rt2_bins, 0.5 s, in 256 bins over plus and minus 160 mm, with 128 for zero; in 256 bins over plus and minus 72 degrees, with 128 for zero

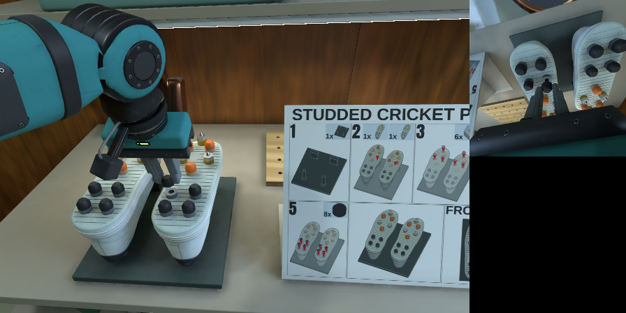R 327 -228 186, 30 -9 -95, 30 95 0, 19. Base. Camera -83 -265 478, 82 -15 -55, -21 -98 -5

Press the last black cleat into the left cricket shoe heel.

0 132 127 118 128 128 128 235 128 128 128
